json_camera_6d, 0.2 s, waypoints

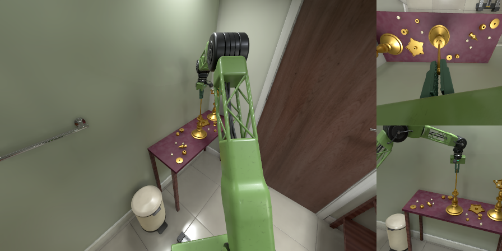R 103 -212 1057, 0 81 58, -44 52 -73, 7. Base. Head -9 35. Camera 1504, 0 -81 -58
{"arm": {"position": [0.103, -0.212, 1.057], "rotation": [0.898, 0.255, -0.358, -0.440, 0.520, -0.732], "gripper": 0.007}, "base": [0.000, 0.000, 0.000], "head": [-0.150, 0.619]}

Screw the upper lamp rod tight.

{"arm": {"position": [0.104, -0.212, 1.056], "rotation": [0.270, 0.559, -0.784, -0.963, 0.155, -0.220], "gripper": 0.000}, "base": [0.000, 0.000, 0.000], "head": [-0.148, 0.620]}
